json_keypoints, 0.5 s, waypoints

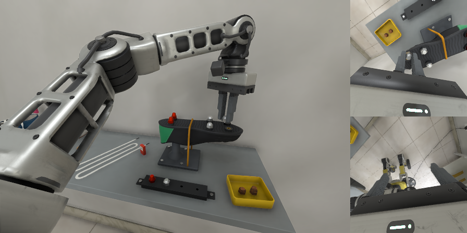R 302 -268 343, 0 0 -100, 0 -100 0, 110. L 515 172 206, -1 0 -100, 28 96 0, 16. Base. Head 36 21. Camera 115 55 355, 75 55 -36, 59 -81 0
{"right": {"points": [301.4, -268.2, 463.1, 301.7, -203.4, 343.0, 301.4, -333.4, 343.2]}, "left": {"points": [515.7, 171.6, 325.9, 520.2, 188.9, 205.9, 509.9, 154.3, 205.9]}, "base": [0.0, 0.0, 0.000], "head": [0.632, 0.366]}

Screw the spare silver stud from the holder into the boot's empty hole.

{"left": {"points": [547.1, 166.8, 330.1, 545.9, 176.5, 210.1, 548.6, 156.5, 210.1]}, "base": [-0.1, 0.0, 0.000]}
